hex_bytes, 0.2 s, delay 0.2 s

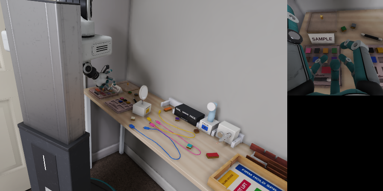R -194 548 1308, 54 66 52, -3 64 -77, 93, tips 0 -124 124, 35 -12 147, 11 15 147, 12 -17 93, -29 -10 147. Base. Camera 625, 4 42 91, 100 -9 0

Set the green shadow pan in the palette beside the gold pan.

8B679B8BB80076177B6A1800800800800800800800800800800800800800800800800800800
